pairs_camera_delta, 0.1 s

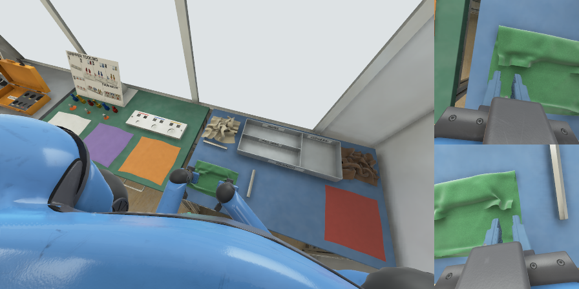R 61 215 847, 13 13 98, 95 27 -16, 22. L -121 161 878, 13 12 98, 95 27 -16, 22. Base. Camera 896, 0 -51 -86

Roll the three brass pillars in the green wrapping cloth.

R: position x=-6 y=+14 z=-9 rotation rx=-8.0 ry=-2.1 rz=+1.3 grip=+4 | L: position x=-7 y=+14 z=-8 rotation rx=-8.0 ry=-2.1 rz=+1.3 grip=+4 | base forward=+0 left=+0 turn_left=+0.0
